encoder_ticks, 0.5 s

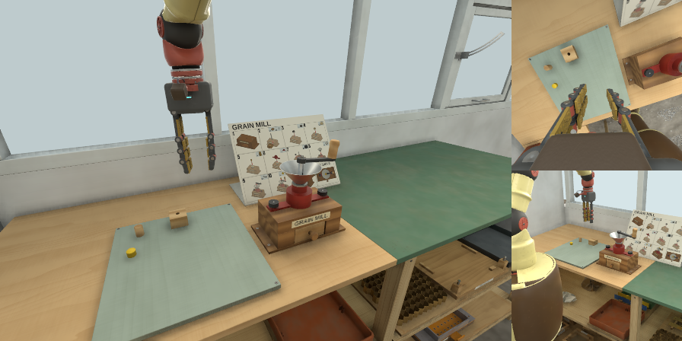R joints 8 31 22 70 -1 57 31, 717 -103 231, -1 -1 -100, -63 -78 2, 42. Torso joints 342. Base. Camera 231 163 428, 68 -63 -38, -69 -73 -2
2143,2406,2296,2840,2039,2702,2402,42,342,0,0,2048

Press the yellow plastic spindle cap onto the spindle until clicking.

2040,2544,2281,2733,2042,2684,2371,42,342,0,0,2048
